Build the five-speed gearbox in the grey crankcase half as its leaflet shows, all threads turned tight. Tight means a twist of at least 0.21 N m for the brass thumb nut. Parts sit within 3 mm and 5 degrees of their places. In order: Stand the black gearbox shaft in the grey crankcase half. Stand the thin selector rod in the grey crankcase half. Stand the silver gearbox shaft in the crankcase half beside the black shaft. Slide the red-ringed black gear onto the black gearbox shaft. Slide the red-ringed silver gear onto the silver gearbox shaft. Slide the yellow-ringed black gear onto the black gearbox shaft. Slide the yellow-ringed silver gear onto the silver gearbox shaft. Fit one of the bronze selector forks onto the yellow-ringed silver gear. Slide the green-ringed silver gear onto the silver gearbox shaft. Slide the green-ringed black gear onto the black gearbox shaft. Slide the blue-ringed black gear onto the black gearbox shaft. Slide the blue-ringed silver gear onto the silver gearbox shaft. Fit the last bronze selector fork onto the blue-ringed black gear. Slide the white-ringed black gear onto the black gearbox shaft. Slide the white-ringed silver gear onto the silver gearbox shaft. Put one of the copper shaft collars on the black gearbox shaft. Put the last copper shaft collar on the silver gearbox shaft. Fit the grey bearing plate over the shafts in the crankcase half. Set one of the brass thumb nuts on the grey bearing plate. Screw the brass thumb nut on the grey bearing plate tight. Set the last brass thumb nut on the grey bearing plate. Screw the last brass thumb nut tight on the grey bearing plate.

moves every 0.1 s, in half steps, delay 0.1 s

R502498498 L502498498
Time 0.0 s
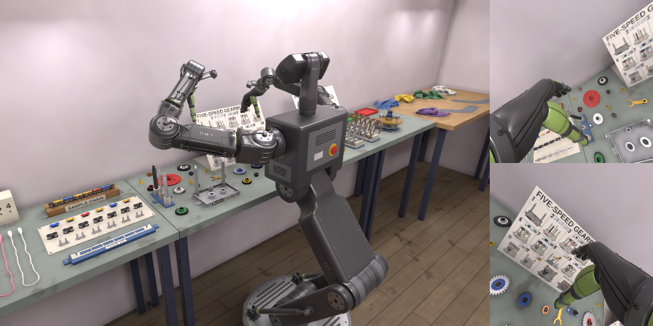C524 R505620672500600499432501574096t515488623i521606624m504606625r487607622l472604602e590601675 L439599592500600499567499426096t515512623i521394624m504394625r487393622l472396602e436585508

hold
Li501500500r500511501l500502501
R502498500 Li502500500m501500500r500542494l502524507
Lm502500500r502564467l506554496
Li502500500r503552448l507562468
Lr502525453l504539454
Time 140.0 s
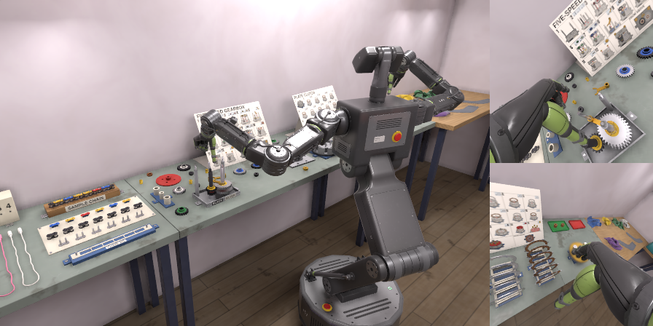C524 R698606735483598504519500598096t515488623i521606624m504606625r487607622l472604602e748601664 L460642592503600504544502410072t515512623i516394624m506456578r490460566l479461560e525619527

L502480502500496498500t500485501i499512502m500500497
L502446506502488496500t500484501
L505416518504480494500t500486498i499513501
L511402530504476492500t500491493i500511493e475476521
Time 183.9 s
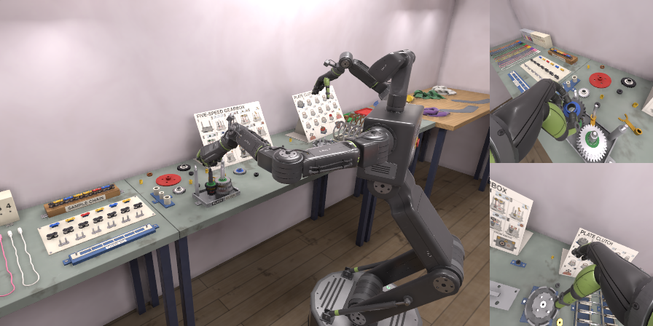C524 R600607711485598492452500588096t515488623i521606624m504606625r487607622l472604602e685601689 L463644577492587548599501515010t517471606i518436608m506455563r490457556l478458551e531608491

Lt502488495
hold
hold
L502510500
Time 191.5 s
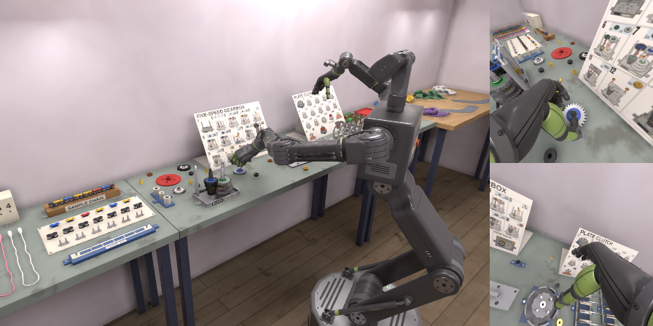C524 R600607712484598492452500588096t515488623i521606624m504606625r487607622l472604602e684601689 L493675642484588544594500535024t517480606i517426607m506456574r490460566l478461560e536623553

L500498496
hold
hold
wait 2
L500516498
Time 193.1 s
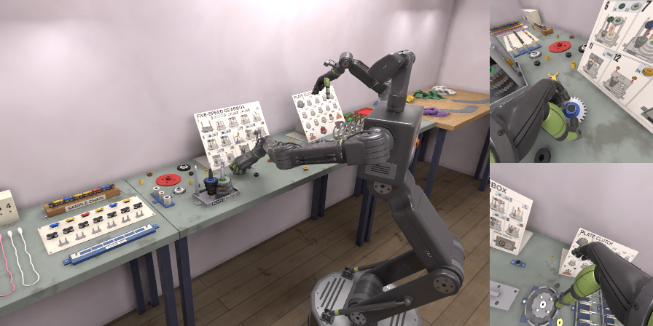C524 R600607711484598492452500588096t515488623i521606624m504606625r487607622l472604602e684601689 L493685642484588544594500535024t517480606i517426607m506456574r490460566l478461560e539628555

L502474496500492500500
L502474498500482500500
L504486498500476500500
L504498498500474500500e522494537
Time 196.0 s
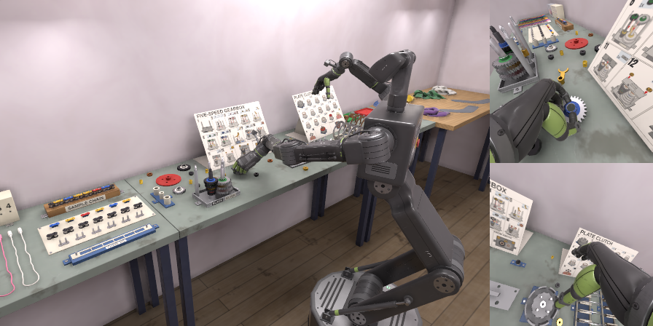C524 R600607711484598492452500588096t515488623i521606624m504606625r487607622l472604602e684601689 L493686642473588538582500557010t518471605i518435607m506456566r490460559l479460553e545628565

L502500498i502512495m500499498l500499498
L502492498m500499498r500499499
L502482498
L500472498t501492497i502510495r499499499l500499499
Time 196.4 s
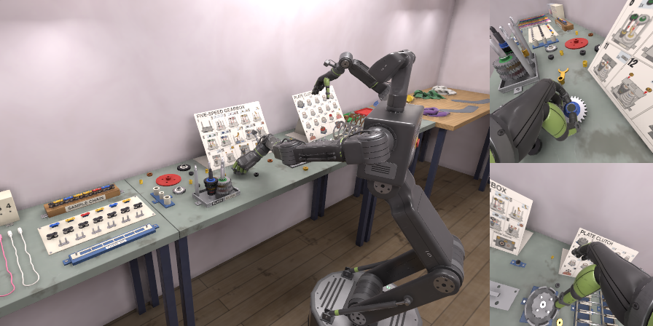C524 R600607712485598492452500588096t515488623i521606624m504606625r487607622l472604602e684601689 L493686642474589538582500557010t517471606i518436608m506455563r490459557l478459551e545628565

L500466496t501491496i502511494r499499499
L502468496
L502480496t501488495i503513494r500499499
hold
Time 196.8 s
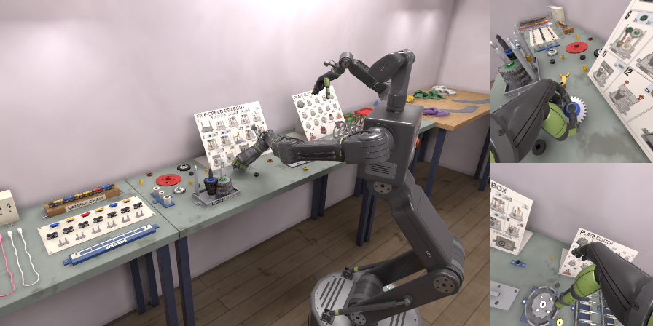C524 R600607711484598492452500588096t515488623i521606624m504606625r487607622l472604602e684601689 L493680642473588538582500557010t517471606i518436608m506455563r490458556l478458551e543626563

hold
hold
hold
L499472488502494500500
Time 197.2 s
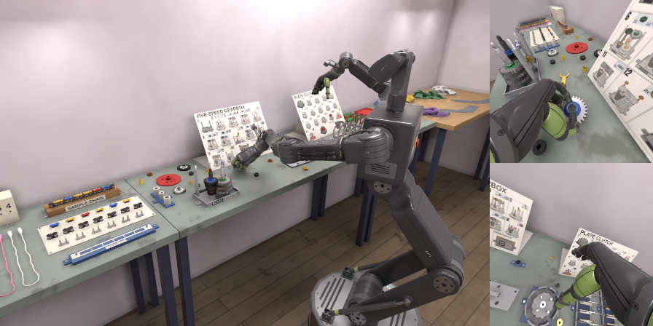C524 R600607712484598492452500588096t515488623i521606624m504606625r487607622l472604602e684601689 L493680642473589538582500557010t517471607i519436609m506455563r490457556l478458550e543625563

L497448478502488500500
L490424464502486500500e475460483
L488414452500486500500
L483408443500486500500
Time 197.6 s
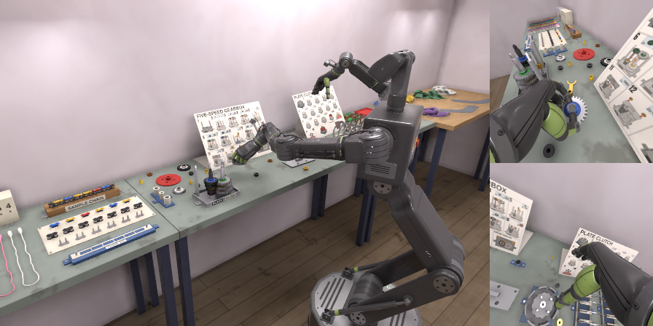C524 R600607712484598492452500588096t515488623i521606624m504606625r487607622l472604602e684601689 L491669637470588537577500563010t517471607i519436609m506455563r490457556l478458550e540621560

L483410437500486500500
L479414429500488500500
L479418423502488500500
L476428417502486500500e475466441
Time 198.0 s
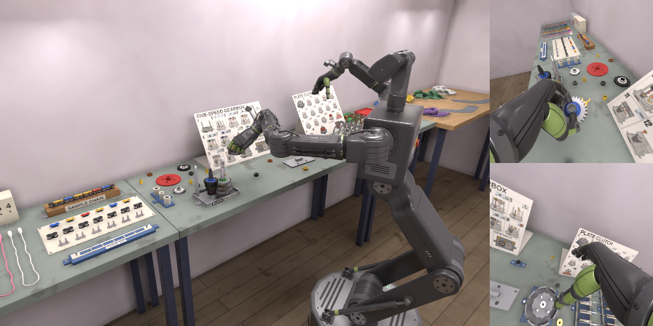C524 R600607712484598492452500588096t515488623i521606624m504606625r487607622l472604602e684601689 L487650623467588534571500571010t517471607i519436609m506455563r490457556l478458550e533613550

L474436411500484500500e479466441
L472452405500484500500t503488494i501513493e481474439
L472468401500484500500
L472492401500482500500
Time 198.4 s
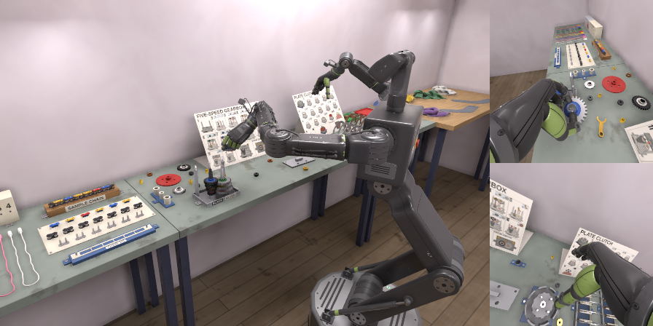C524 R600607712484598492452500588096t515488623i521606624m504606625r487607622l472604602e684601689 L480639604463588530562499578010t518471607i519436609m506455563r490457556l478458550e528606536

L474512409502478500500
L481528433500478500500
L488528460500482500500
L495518482500490500500
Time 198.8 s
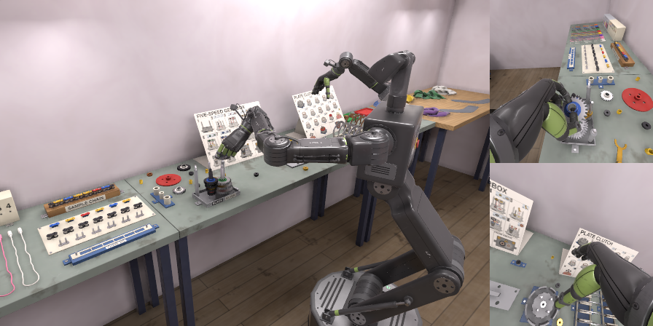C524 R600607711484598492452500588096t515488623i521606624m504606625r487607622l472604602e684601689 L475642587458587525550499587010t519471607i519436609m506455563r490457556l478458550e526609524

L500504492
hold
hold
hold
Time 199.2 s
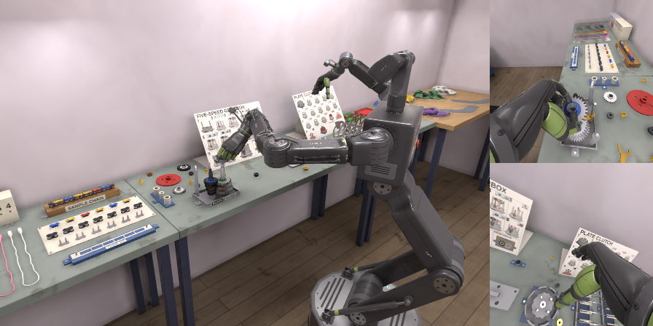C524 R600607712484598492452500588096t515488623i521606624m504606625r487607622l472604602e684601689 L475644586458587524547499588010t519471607i519436609m506455563r490457556l478458550e527610524

hold
L502508498500504502500
L502518498500508502500
L500524498500508500500e500504494
L500524498
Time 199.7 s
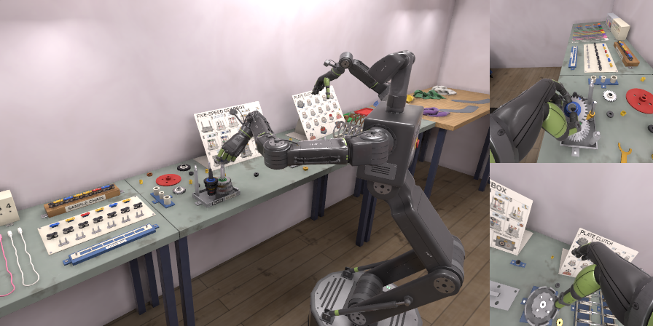C524 R600607712484598492452500588096t515488623i521606624m504606625r487607622l472604602e684601689 L475646586458587525550499587010t519471607i519436609m506455563r490457556l478458550e527611523

L502524498500502502500
L502526496
L502524496
L502522498
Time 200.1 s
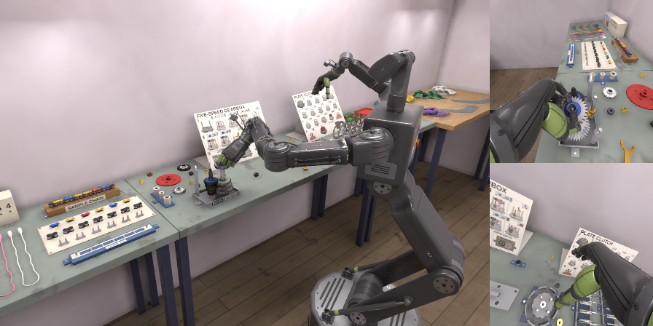C524 R600607711485598492452500588096t515488623i521606624m504606625r487607622l472604602e685601689 L475652586458587526552500586010t519471607i519436609m506455563r490457556l478458550e527613522

L502512498
hold
hold
L500514496
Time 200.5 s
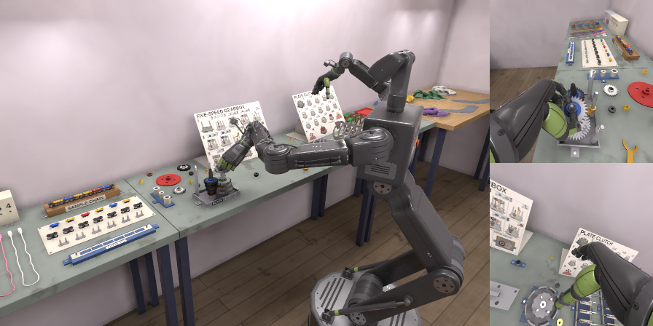C524 R600607712484598492452500588096t515488623i521606624m504606625r487607622l472604602e685601689 L475656586458587526552500586010t519471607i519436609m506455563r490457556l478458550e527615522

L500530496
L502534498
L502526498
L502520498
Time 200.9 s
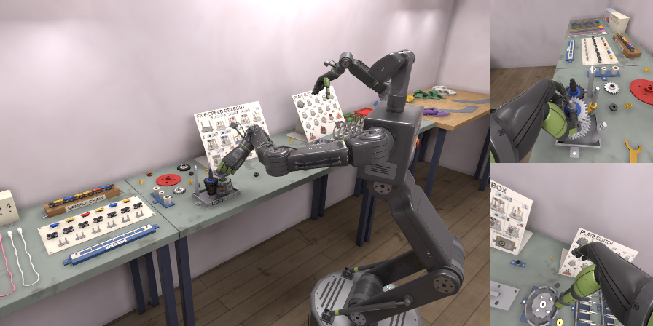C524 R600607712484598492452500588096t515488623i521606624m504606625r487607622l472604602e685601689 L475661586458587526552500586010t519471607i519436609m506455563r490457556l478458550e527618522

L500516496
L500508496
hold
L502498498
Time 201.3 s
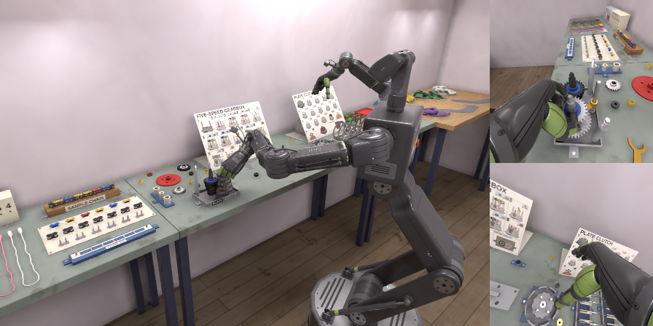C524 R600607711484598492452500588096t515488623i521606624m504606625r487607622l472604602e685601689 L475665586458587526552500585010t519471607i519436609m506455563r490457556l478458550e528620522

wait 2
Lt500494498i500507497
Lt499500500i500501500
Lt500502500i500498500
Lt500505501i500495500
